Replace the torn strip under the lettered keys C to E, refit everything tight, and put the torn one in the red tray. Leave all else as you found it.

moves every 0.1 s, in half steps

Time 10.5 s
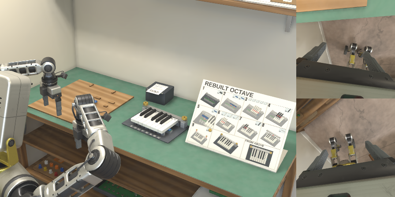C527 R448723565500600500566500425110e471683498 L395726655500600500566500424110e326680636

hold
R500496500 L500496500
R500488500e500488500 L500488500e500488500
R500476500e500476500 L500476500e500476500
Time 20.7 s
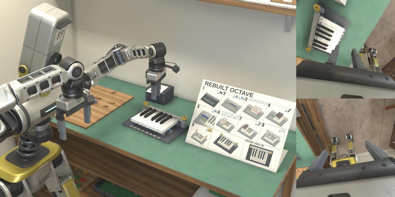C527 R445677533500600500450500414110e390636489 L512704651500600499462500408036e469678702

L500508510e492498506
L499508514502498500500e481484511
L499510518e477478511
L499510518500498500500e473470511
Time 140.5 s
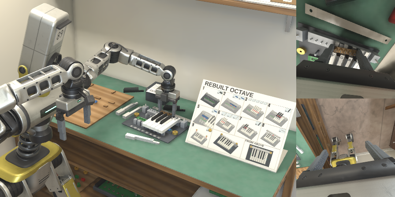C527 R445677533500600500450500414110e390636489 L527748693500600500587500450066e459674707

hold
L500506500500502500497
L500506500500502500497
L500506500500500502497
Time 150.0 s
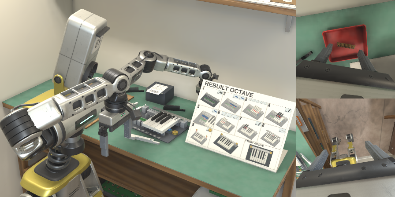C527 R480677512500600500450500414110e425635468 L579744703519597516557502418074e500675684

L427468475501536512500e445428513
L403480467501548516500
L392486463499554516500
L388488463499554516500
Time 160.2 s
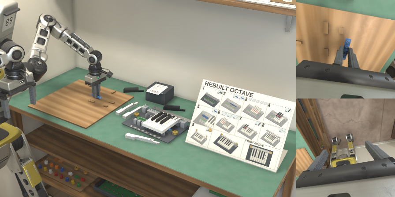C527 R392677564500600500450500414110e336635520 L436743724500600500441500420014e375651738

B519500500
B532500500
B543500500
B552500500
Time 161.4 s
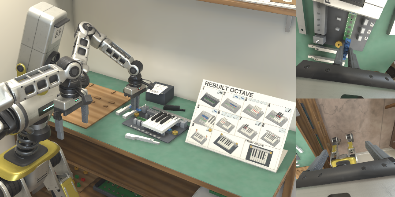C527 R444677533500600500449500414110e387635490 L489743693500600500441500420014e427651708

B510500500
hold
hold
hold
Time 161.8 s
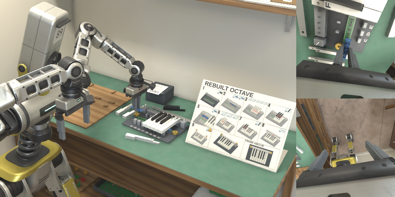C527 R445677533500600500450500414110e389635489 L489743693500600500441500420014e429651707

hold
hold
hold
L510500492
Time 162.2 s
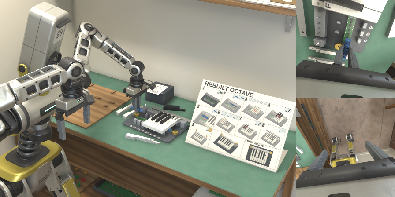C527 R445677533500600500450500414110e389635489 L489743693500600500441500420014e429651707

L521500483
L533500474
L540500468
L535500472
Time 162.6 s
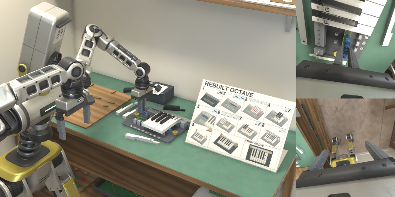C527 R445677533500600500449500414110e389635489 L496743687500600500441500420014e436653707

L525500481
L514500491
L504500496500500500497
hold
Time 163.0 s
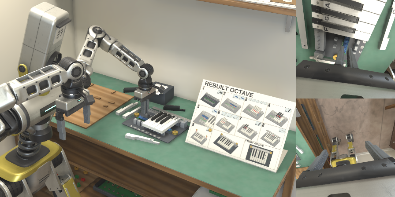C527 R445677533500600500449500414110e389635489 L500743685500600500441500420010e440655708

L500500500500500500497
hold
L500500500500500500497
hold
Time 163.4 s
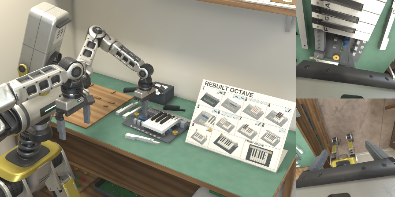C527 R445677533500600500449500414110e389635489 L500743685500600500441500420000e440655708

L500500500500500500526
hold
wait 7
L498500500
hold
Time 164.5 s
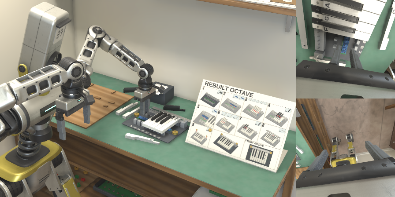C527 R445677533500600500449500414110e389635489 L499743685500600500441500420026e440655708

hold
hold
L500514502
L500528502
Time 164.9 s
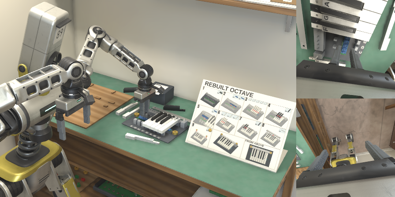C527 R445677533500600500449500414110e389635489 L499744685500600500441500420026e440655708

L500536500
L500538500
L500530500
L500516500
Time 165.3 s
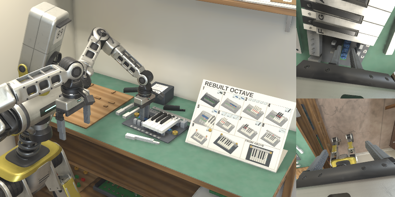C527 R445677533500600500449500414110e389635489 L499752685500600500441500420026e443657708

hold
L500502500
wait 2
L500500500500500500497
hold
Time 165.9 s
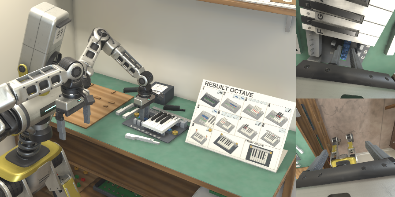C527 R445677533500600500449500414110e389635489 L499753685500600500441500420023e444658708

L500498500500500500497
hold
L500500500500500500497
hold
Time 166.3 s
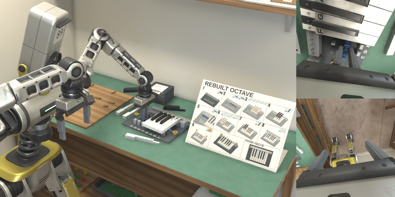C527 R445677533500600500449500414110e389635489 L499752685500600500441500420017e444658708

L500500500500500500497
hold
L500500500500500500497
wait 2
L500498502
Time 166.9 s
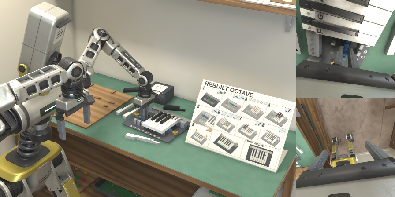C527 R445677533500600500449500414110e389635489 L499752685500600500441500420014e444658708

L500494502500500500497
L500492504
L498494504
hold
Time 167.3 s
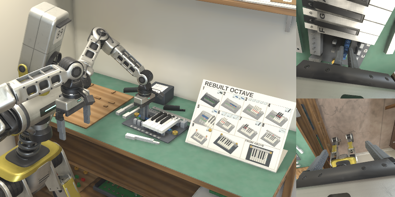C527 R445677533500600500449500414110e389635489 L499751686500600500441500420014e443657708

hold
hold
L500502500
L500504500
L500510500
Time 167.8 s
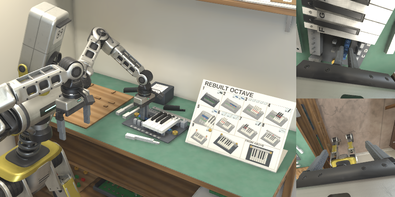C527 R445677533500600500449500414110e389635489 L499752686500600500441500420014e443657708

L500514500
L500512500
L500508500
hold
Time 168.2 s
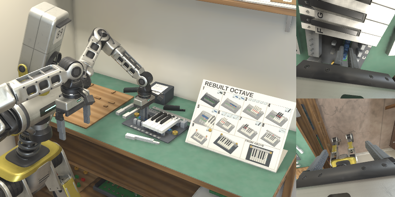C527 R445677533500600500449500414110e389635489 L499754686500600500441500420014e444658708

hold
hold
L500504500498500500510
hold
hold
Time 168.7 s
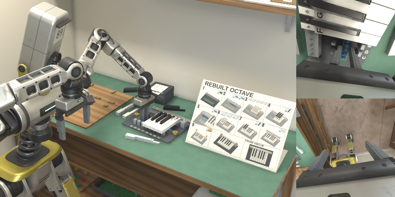C527 R445677533500600500449500414110e389635489 L499754685500600499441500420023e444658708

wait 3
L500494502
L500482502
L498462502
L494450504
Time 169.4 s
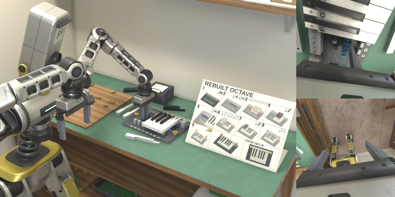C527 R445677533500600500449500414110e389635489 L499751686500600499440499420024e442656708

L477454515
L457466530
L434480547
L421494556
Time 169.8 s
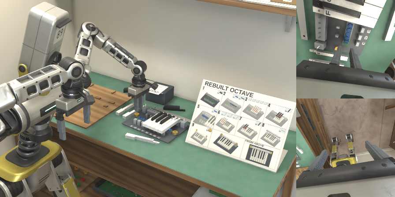C527 R445677533500600500449500414110e389635489 L492742691500600499441500420024e429650706

L421502554
L432506547
L454508532
L473508519
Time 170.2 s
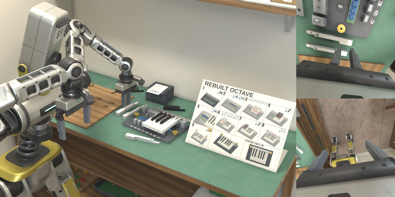C527 R445677533500600500450500414110e389635489 L476743702500600499441499420024e416647703

hold
L498502502
hold
hold
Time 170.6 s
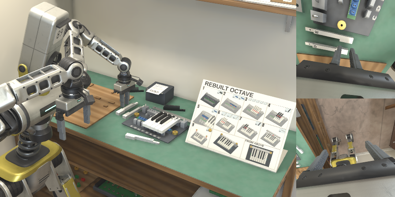C527 R445677533500600500449500414110e389635489 L474744703500600499441499420024e415647703

L500500500502500500532
L500502500
L500510500
L500524500
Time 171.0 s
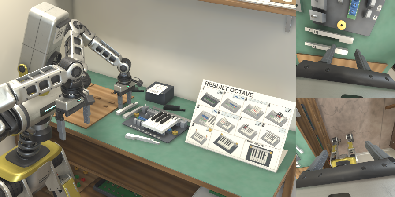C527 R445677533500600500449500414110e389635489 L474745703500600500440500420056e415647703

L500542500
L502552500e525526517
L500550500
L500540500500500500500
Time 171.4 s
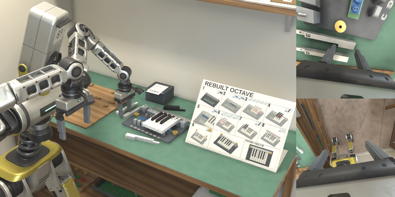C527 R445677533500600500450500414110e389635489 L474756703500600500440500420056e420651706

L500524500
L500512500
L500506502
L500502500
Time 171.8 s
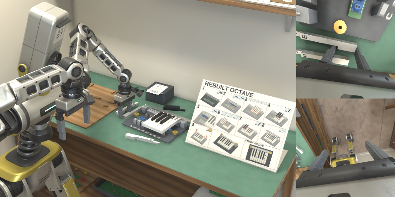C527 R445677533500600500449500414110e389635489 L474758703500600500440500420056e423653707

hold
hold
L500500500500500500460
L500500500500500500460
L500500500500500500460
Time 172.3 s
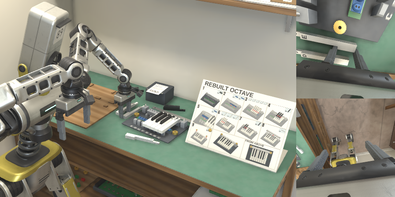C527 R445677533500600500449500414110e389635489 L474758703500600500440500420046e423653707

L500500500500500500490
L500500500500500500490
L500500500500500500490
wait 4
L500488500
L500474500
L500452500
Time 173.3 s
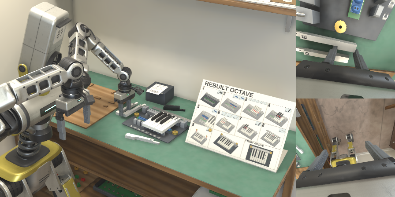C527 R445677533500600500449500414110e389635489 L474754703500600500440500420046e421652707

L502438496
L513440483
L528452463
L549472440
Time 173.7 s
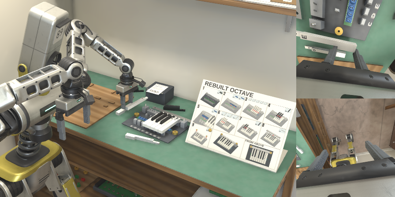C527 R445677533500600500449500414110e389635489 L478742698500600500441500420046e418647704

L566490419
L570500411
L564504417
L547508440
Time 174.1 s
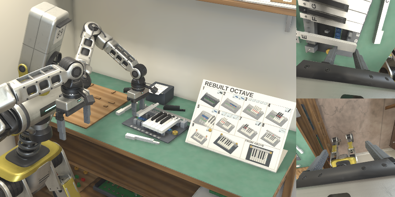C527 R445677533500600500449500414110e389635489 L493742679499600500440500420046e435650706

L528508467
L513504487
hold
hold
hold
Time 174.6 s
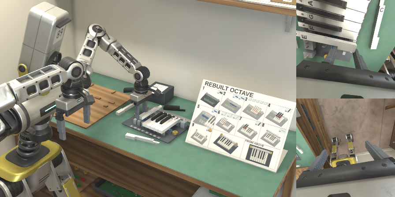C527 R445677533500600500450500414110e389635489 L495743677500600500440500420046e440653707

L498506500
L498514500
L500520498
L502524498
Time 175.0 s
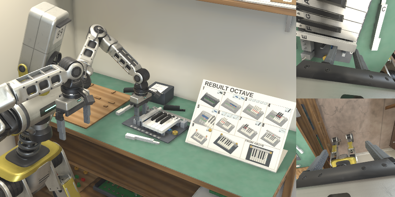C527 R445677533500600500449500414110e389635489 L495746676500600500440500420046e441653707

L502524500
L500520500
L500516500
L500512500
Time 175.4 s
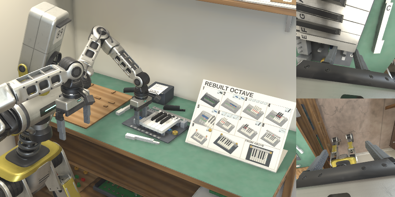C527 R445677533500600500449500414110e389635489 L495751676500600500440500420046e444655707

L500506500
hold
hold
L500500500500500502510
L500500500500500502509
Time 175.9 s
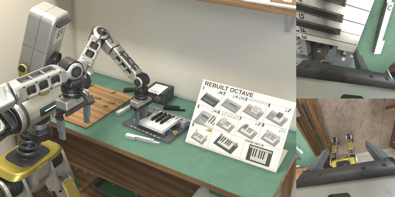C527 R445677533500600500449500414110e389635489 L495751676500600500440500420056e444655707

hold
hold
L500498500
L500488500
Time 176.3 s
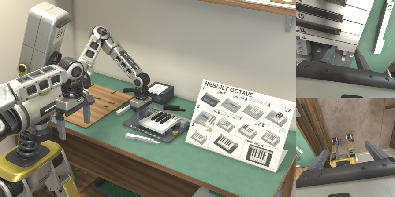C527 R445677533500600500449500414110e389635489 L495751676499600500440500420055e444655707

L500474500498498498500
L498458504500494500500
L493450514500486500500e462486500
L484460533500466500500
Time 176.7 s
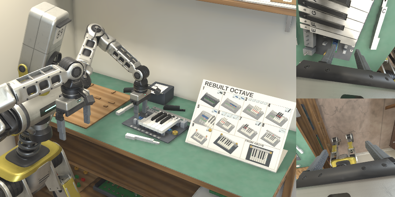C527 R445677533500600500449500414110e389635489 L494741678500600500448500415055e439653707

L475474555500446500500
L469488573500428500500
L462496582500416500500
L460500586500410502500
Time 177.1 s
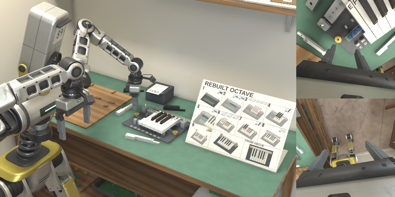C527 R445677533500600500449500414110e389635489 L488739692500600500494500400055e427647704

L460500586500410502500
L460500588502412500500
L462502584502414500500
L467508572500426500500
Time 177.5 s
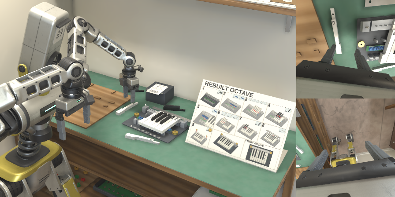C527 R445677533500600500449500414110e389635489 L478740713500600499564500423055e421643702

L473514559500442500500
L484516537502464500500
L493516516502482502500
hold
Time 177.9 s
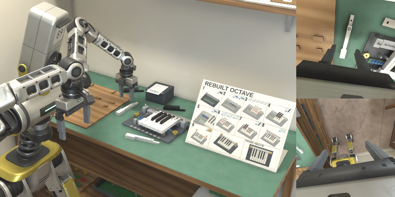C527 R445677533500600500449500414110e389635489 L475743720500600500580500440055e421644702

L500502502500500500500
L500500500
hold
L500500500500500500468
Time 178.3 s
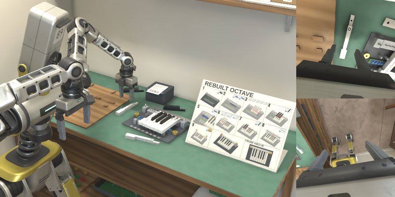C527 R445677533500600500449500414110e389635489 L475743720500600500580500441055e421644702

hold
L500502500
L500512498
L500526498
